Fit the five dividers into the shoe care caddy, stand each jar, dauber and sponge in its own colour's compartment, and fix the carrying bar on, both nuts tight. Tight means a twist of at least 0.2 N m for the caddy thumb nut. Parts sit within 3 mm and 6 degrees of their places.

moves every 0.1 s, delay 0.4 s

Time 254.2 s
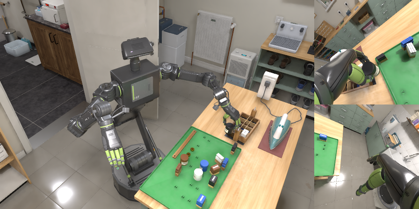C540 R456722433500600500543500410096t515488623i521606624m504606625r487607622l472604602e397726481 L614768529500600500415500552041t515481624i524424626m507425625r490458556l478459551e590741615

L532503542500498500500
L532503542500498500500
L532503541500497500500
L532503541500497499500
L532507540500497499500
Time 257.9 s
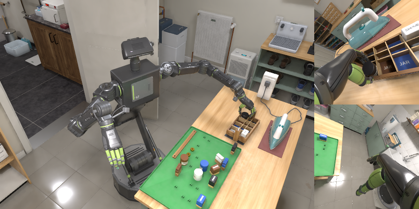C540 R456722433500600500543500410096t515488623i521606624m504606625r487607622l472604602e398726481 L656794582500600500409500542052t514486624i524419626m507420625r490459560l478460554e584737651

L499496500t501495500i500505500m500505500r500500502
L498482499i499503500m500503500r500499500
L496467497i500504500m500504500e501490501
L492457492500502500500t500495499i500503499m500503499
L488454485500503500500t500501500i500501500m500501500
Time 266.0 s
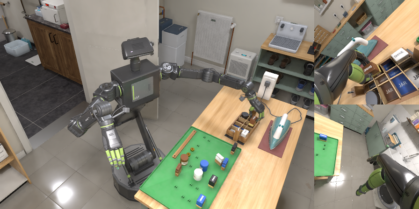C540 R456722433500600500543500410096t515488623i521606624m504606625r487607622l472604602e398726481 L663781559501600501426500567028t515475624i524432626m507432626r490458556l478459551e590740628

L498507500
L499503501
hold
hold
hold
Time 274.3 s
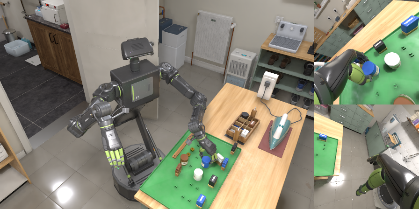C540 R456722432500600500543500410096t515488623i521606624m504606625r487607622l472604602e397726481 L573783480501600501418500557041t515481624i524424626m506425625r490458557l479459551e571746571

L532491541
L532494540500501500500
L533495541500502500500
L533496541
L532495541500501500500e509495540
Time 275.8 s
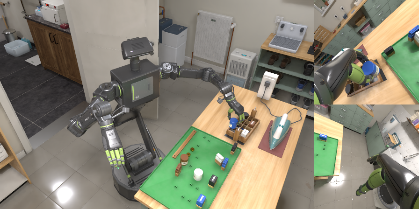C540 R456722433500600500543500410096t515488623i521606624m504606625r487607622l472604602e397726481 L626769544500600501422500562041t515480624i524424626m506425625r490458556l478458551e589738635

L508526511
L502516504
hold
hold
hold
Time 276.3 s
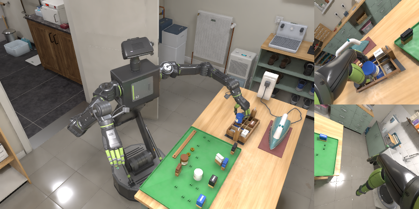C540 R456722433500600500543500410096t515488623i521606624m504606625r487607622l472604602e397726481 L638778560500600501423500564041t515480624i524424626m506425625r490458556l478458551e587737645

hold
hold
hold
L498498500
hold
hold
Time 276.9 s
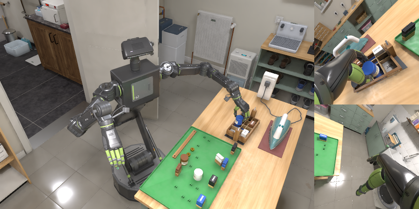C540 R456722433500600500543500410096t515488623i521606624m504606625r487607622l472604602e397726481 L639782561500600501423500563041t515480624i524424626m506425625r490458556l478458551e586738646

Lt501484497m500507498r500499499
hold
L499502501500500501500
L499509501
L499514500499500501500
L499516500
L499517501
L499516501
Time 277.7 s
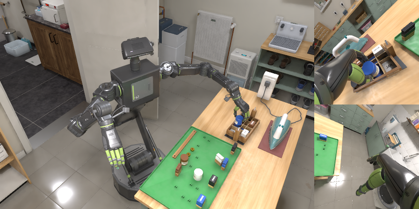C540 R456722433500600500543500410096t515488623i521606624m504606625r487607622l472604602e397726481 L639784561499600501423499563041t515481624i524424626m506425625r490457556l478458551e586738646

L500512501t500492499i500505499m500503499
Lt500501500i500501500m500501500
L499499500t500502500i500498500m500498500
Lt500503500i500495500m500496500
Lt500503500m500495500
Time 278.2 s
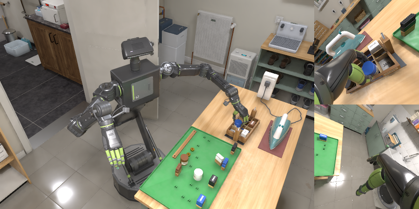C540 R456722433500600500543500410096t515488623i521606624m504606625r487607622l472604602e397726481 L639794561498600500423499563042t515481624i524424626m506425625r490457556l478458551e586741646

Li500498500m500497500
Lt500502500r500502503l501502502
Lr500502506l500502505
L499499501r500501505l500501504
Lt501501500r500500503l500501503
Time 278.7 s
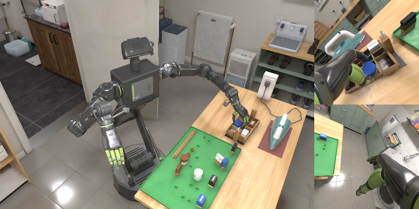C540 R456722433500600500543500410096t515488623i521606624m504606625r487607622l472604602e397726481 L639794561499600500423499563050t514485624i524419626m506421625r490457556l478458551e586741645

Lr500500502l500500502
Lr500500502
Lr500500502l501500502
L499491501r500500502e501496500
L499477501r500500502l500500502e502493499
L491468495t500503500i500497500m500496500r500500502l500500502e502493498
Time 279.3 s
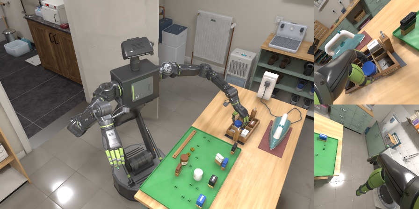C540 R456722433500600500543500410096t515488623i521606624m504606625r487607622l472604602e397726481 L639794561499600500423499563052t515487624i524419626m506420625r490459562l478461557e586741645

L478468485e503495493
L468477477500499500500t500503500
L461489471
L457498469501499500500
L457502469
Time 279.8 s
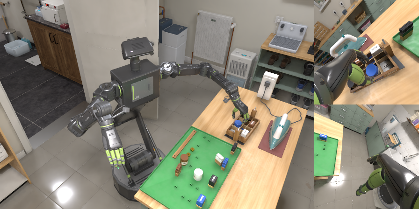C540 R456722433500600500543500410096t515488623i521606624m504606625r487607622l472604602e398726481 L636784559499600500423499563055t515488624i524418626m506418625r490459565l478461559e586738646

L457502469500499500500
L457502469
L457502469500499500500e501511464
L457503469e500508462
L457502469500499501500e497510460
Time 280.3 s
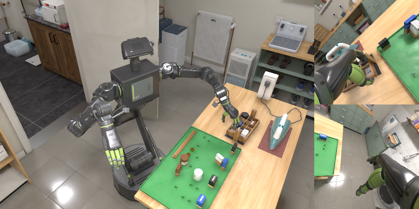C540 R456722432500600500543500410096t515488623i521606624m504606625r487607622l472604602e398726481 L612781541499600500421499562059t515490624i524417626m506416625r490459566l479461560e588743633

L457502469
L457503469500499500500
L458503470
L458502470500499500500
L458502470500498500500e483505455
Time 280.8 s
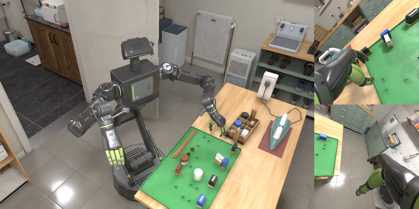C540 R456722432500600500543500410096t515488623i521606624m504606625r487607622l472604602e398726481 L588782523499600500420499560059t515490624i524417626m506416625r490459566l479461560e587749612

L457502469e480503455
L458502469500499500500e477503457
L458503470e474502459
L459502470500499500500e471501460
L462502473e471501465
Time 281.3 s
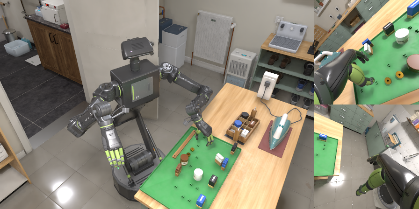C540 R456722432500600500543500410096t515488623i521606624m504606625r487607622l472604602e397726481 L567784507500600500419499558059t515490624i524416626m506416625r490459566l479461560e581753592

L467501477e474499471
L478500485e481499481
L491500495e491499491
hold
L501499502
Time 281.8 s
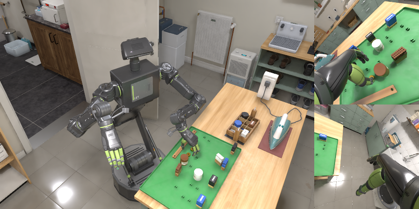C540 R456722432500600500543500410096t515488623i521606624m504606625r487607622l472604602e397726481 L545785490500600501418499557059t515490624i524416626m506416625r490459566l479461560e567754570

hold
hold
hold
L501499502500499500500
hold
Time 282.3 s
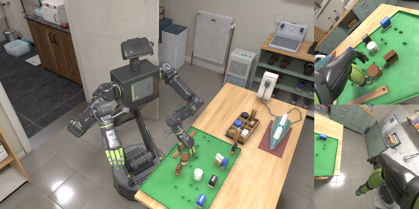C540 R456722433500600500543500410096t515488623i521606624m504606625r487607622l472604602e398726481 L541786487500600500418500557059t515490624i524416626m506416625r490459566l479461560e562753565

hold
hold
L501510501
L502520501t500493500i500506500m500506500
L502523502t500487500i500512500m500512500
L501520502499501499500i500511500m500512500
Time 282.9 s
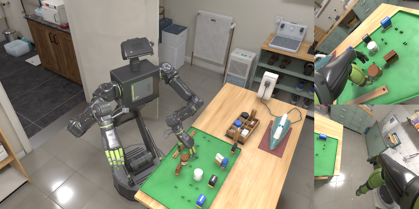C540 R456722432500600500543500410096t515488623i521606624m504606625r487607622l472604602e398726481 L541786487500600500417500556059t515490624i524416626m506416625r490459566l479461560e562753565

L500511502t500496500i499501500m500501500l500500499
L500504502500500500500t501490498i499501499m500500499r500500498l500500498
Lt501483496i499505498m500503498r500500497l501500497
Lt501484497i499507499m500506498r500500497
Lt501483497i499510499m500508498r500500497l501499497
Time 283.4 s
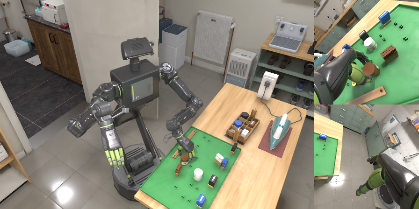C540 R456722432500600500543500410096t515488623i521606624m504606625r487607622l472604602e398726481 L541795487500600500418500557042t515483625i524425626m506426625r490459566l479461560e562758567

Lr500500497
Lr500500497l500500498
Li499509499r500500497l500500498
hold
Lm500507499r500499497l500499498
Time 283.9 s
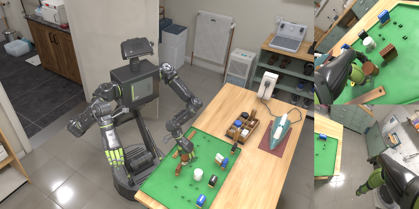C540 R456722432500600500543500410096t515488623i521606624m504606625r487607622l472604602e398726481 L541796487500600500418500557041t515481624i524424625m506425624r490459562l479460556e561758567

L501498502
L503485503
L507470506r499499499l500499499
L515461513e516481505
L524461521500501500500
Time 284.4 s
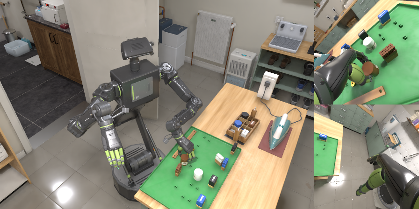C540 R456722432500600500543500410096t515488623i521606624m504606625r487607622l472604602e398726481 L541796487500600500418500557041t515481624i524425626m506425625r490459558l479460553e561758567

L532468527
L537477531500501500500
L540484533500501500500
L540489533e525494539
L541491533500501500500e523493541
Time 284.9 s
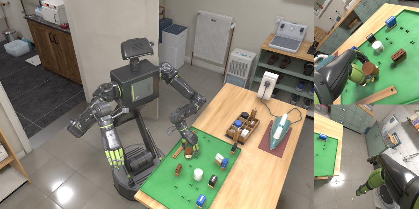C540 R456722432500600500543500410096t515488623i521606624m504606625r487607622l472604602e398726481 L550780494501600500418500558041t515481624i524424626m506425625r490458556l478458551e571751573

L541492533e520494543
L541493534500501500500
L541492534
L541493534500501500500
L541493534
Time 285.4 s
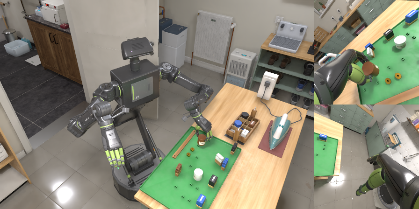C540 R456722432500600500543500410096t515488623i521606624m504606625r487607622l472604602e398726481 L570773509500600500419500559041t515481624i524424626m506425625r490458556l478458551e582748591

L541493534500501500500
L541492534
L541493533500501499500e501487537
L541492533
L541492533
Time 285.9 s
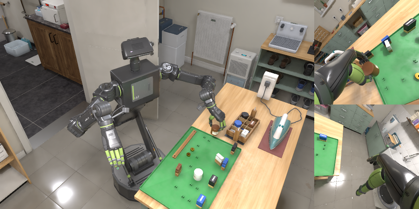C540 R456722433500600500543500410096t515488623i521606624m504606625r487607622l472604602e397726481 L593770528500600500420500560041t515481624i524424626m506425625r490458556l478458551e589745615

L541493533500501500500
L540494534
L540495534
L540500533500501499500
L539506532
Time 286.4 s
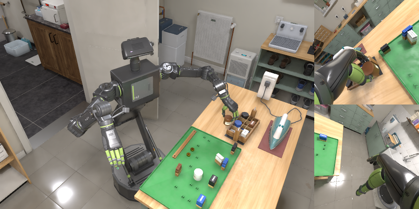C540 R456722433500600500543500410096t515488623i521606624m504606625r487607622l472604602e398726481 L618766548500600500421500562041t515481624i524424626m506425625r490458556l478458551e588738639

L535517529
L529528524500501500500
L519533515
L509530508
L501517503
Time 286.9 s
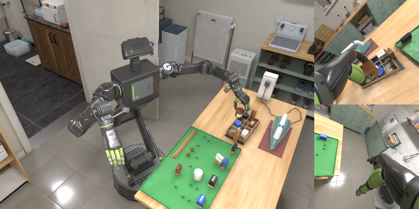C540 R456722433500600500543500410096t515488623i521606624m504606625r487607622l472604602e398726481 L641768566500600500422500563041t515481624i524424626m506425625r490458556l478458551e586735648

L499504501
hold
Lt503484497i499509498m499508498r500499499
hold
hold
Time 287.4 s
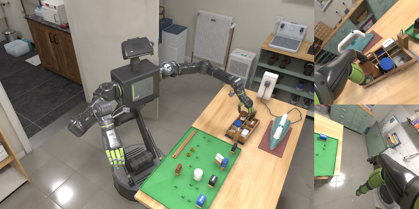C540 R456722433500600500543500410096t515488623i521606624m504606625r487607622l472604602e398726481 L648782572500600500423500564041t515481624i524424626m506425625r490458556l478458551e585736650

L498498500
hold
L498498500t500483497
hold
hold
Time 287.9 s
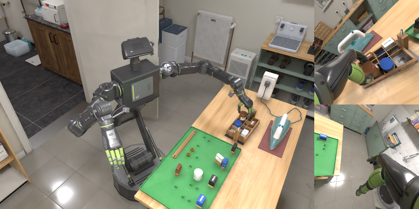C540 R456722433500600500543500410096t515488623i521606624m504606625r487607622l472604602e398726481 L648782572500600500423500564041t516481624i524424625m505425625r490457556l478458551e585736650

hold
L499505501
L498512501
L498516501500499500500
L499516500
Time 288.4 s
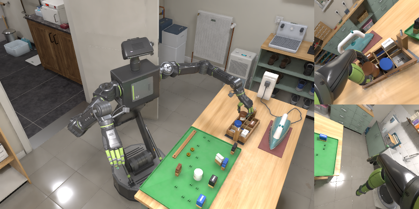C540 R456722433500600500543500410096t515488623i521606624m504606625r487607622l472604602e398726481 L648782571500600500423500564041t515481624i524424625m505425625r490457556l478458551e585736650

L499516500
L499515501t500487498i500506499m500506498
L499508501t500496500i500502500m500502500
Lt500501500i500499500m500499500
L499498500t500503500i500497500m500497500
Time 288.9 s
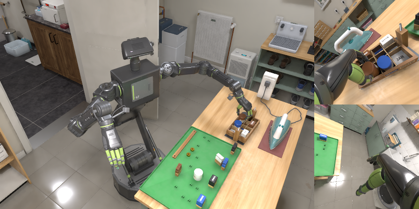C540 R456722433500600500543500410096t515488623i521606624m504606625r487607622l472604602e398726481 L647789571500600500422500563041t515481624i524424625m505425625r490457556l478458551e585738650

Lt500504500i500495500m500495500
hold
L499499501i500499500m500498500r500501502l500501501
Lr501503503l500500503
Lm501500500r500502506l501502505
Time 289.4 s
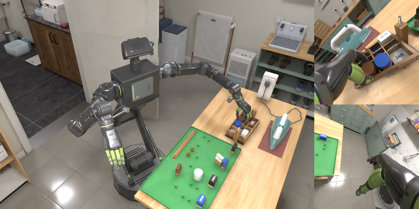C540 R456722433500600500543500410096t515488623i521606624m504606625r487607622l472604602e398726481 L647794571500600500422500563046t515484625i524422625m505423625r490457556l478458551e585739649

Lr500501504l500501503
Ll501502503
Lr500500502l501501503
hold
L499497500r500500502
